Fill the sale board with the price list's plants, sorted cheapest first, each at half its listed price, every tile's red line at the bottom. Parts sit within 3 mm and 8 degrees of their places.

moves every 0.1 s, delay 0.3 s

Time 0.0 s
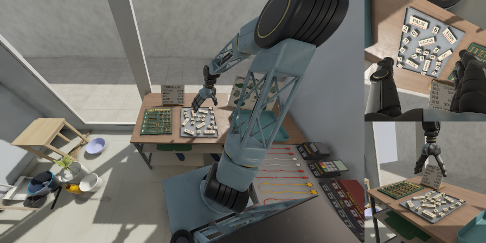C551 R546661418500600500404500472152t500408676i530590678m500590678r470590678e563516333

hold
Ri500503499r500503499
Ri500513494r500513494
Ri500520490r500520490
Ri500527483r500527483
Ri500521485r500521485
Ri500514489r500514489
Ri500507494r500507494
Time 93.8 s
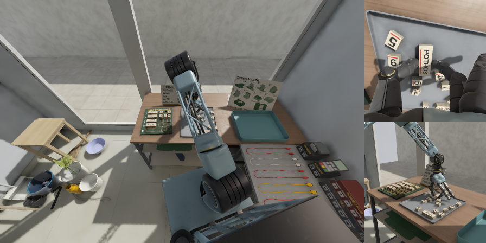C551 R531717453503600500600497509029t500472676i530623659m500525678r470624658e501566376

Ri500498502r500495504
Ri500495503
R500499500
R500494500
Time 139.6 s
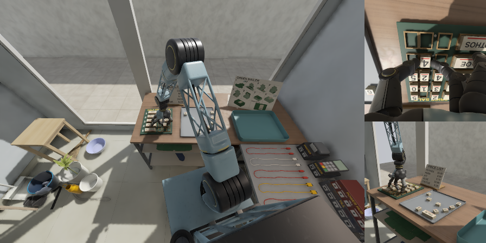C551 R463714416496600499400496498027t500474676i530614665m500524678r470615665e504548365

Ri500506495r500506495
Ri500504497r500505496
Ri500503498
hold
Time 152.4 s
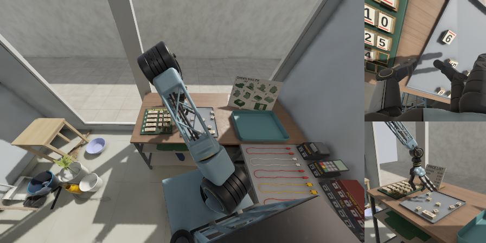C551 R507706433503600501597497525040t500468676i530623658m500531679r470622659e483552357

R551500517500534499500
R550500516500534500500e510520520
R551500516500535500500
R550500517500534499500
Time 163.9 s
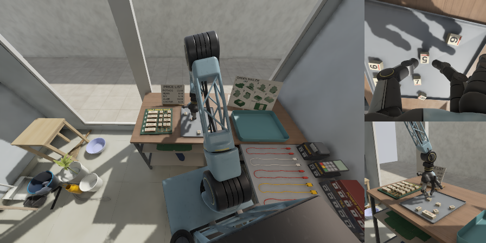C551 R527710434499600503490497599033t500471676i530625657m500527678r470624657e519545368

R500504499
R500508500
R500511500
R500511500t500502500m500498500
R500510500i500499501m500496499r500499501
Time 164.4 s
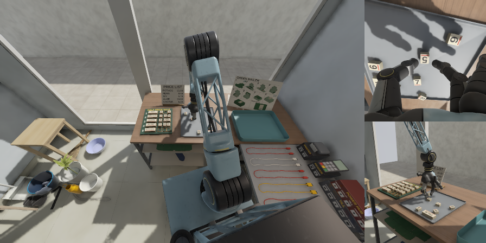C551 R527712434499600503490497599033t500471676i530625657m500527678r470624657e519546369

R500507500t500502499i500496504r500495504
R500504500t500501500i500500499m500499500r500500499
Rt500502500i500499501m500498500r500498501
Rt500500501i500503498m500500501r500503497
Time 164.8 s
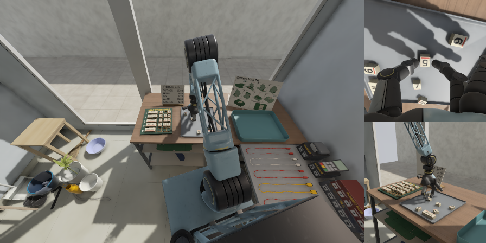C551 R527716434499600503490497599030t500472676i530624657m500525678r470624657e519549371

Rt500502500i500500501m500497500r500501500
Rt500501500i500500499m500499500r500503498
Rt500504500m500496500
Rt500502499i500501500m500497499r500499501
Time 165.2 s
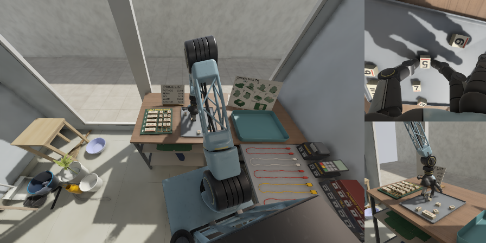C551 R527717434499600503490497599027t500473676i530625657m500524678r470623658e519549371

Rt500502499i500498502m500497499r500495504
Rt500502499i500497503m500496499r500494505
Ri500494505r500494505
Ri500494505r500495504
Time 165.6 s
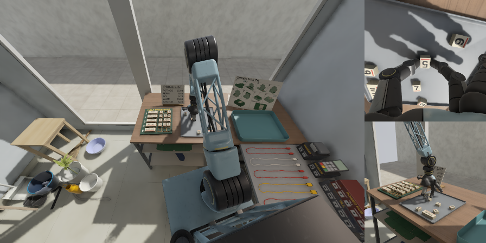C551 R527717434499600503490497599023t500475676i530624657m500522678r470624657e519549371

Ri500494504m500497499r500496503
R500498500
R500494500
R500488499
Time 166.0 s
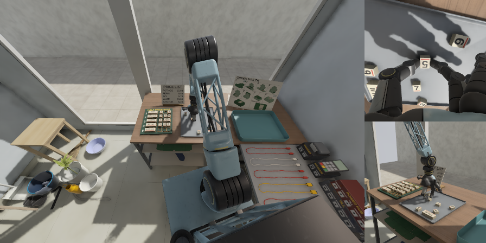C551 R527717434499600503490497599023t500475676i530618662m500521678r470618663e519549371

R498482499500498500500
R495478497500496499500
R484480492500490499500
R472485486500482500500
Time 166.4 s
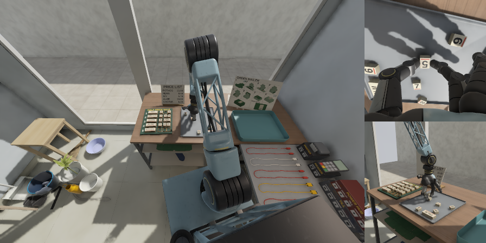C551 R527713434499600503490497599023t500475676i530614664m500521678r470615664e519546369

R460492480500472500500
R451498475499466500500
R445500474499464500500
R445501473500464500500
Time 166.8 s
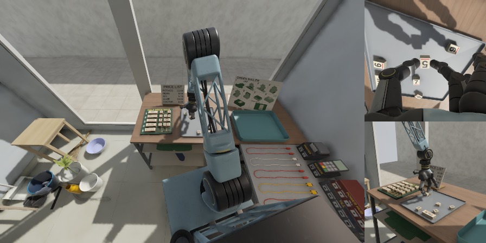C551 R518706429499600504469496595023t500475676i530615664m500521678r470615664e517540362

R445500473500463500500
R445500473500463500500
R446500474499464501500
R448501474499466501500
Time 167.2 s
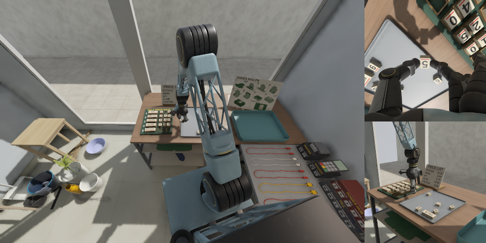C551 R494706418498600502423497564023t500475676i530615664m500521678r470615664e511537358

R456503478500471500500
R466507483500477500500
R480510490500487501500
R493511496500495501500
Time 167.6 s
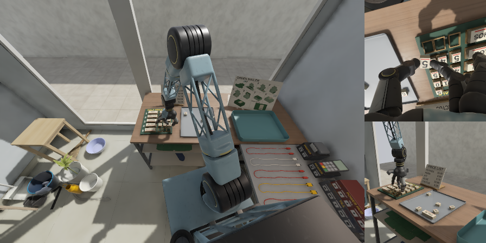C551 R473706407497600500402497521023t500475676i530615664m500521678r470615664e506537356

R498509499
R499506500
hold
hold
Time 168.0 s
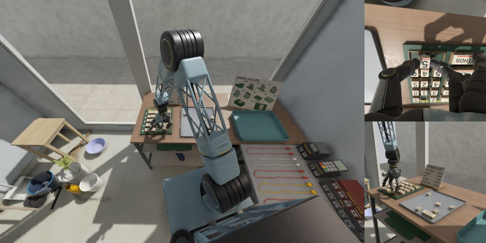C551 R463710402497600500400497498023t500475676i530615664m500521678r470615664e501541357

hold
hold
R500501500
R500502500
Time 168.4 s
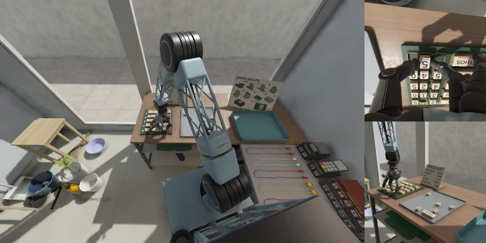C551 R463711403496600500400496498023t500475676i530615664m500521678r470615664e501541358

R500504500
R500504500
R500504500
R500503500
Rt500501500m500499500
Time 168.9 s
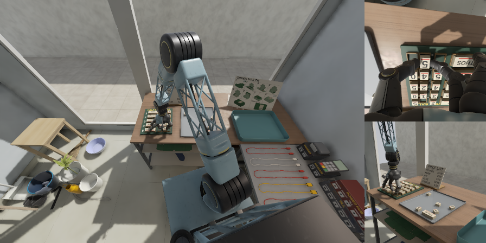C551 R463713403496600500400496498023t500475676i530615664m500521678r470615664e501542359

Rt500501500m500501500
Rt500499500
Rt500499500m500501500
Rt500498500m500501500
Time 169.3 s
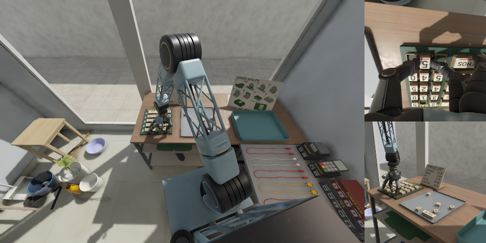C551 R463713403496600500400496498024t500475676i530615664m500522678r470615664e500543359

hold
Ri500501499m500502500r500501499
Ri500505496r500505496
Ri500506496r500507495
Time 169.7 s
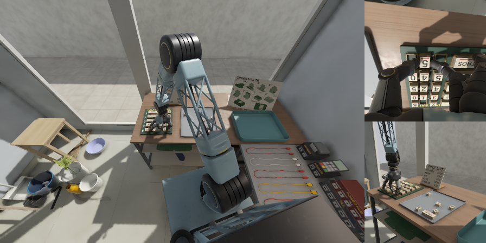C551 R463713403496600500400496498027t500473676i530615664m500523678r470615664e500543359

Rr500507495
Ri500504497r500504497
R500498500i500504497r500502498
R500494500
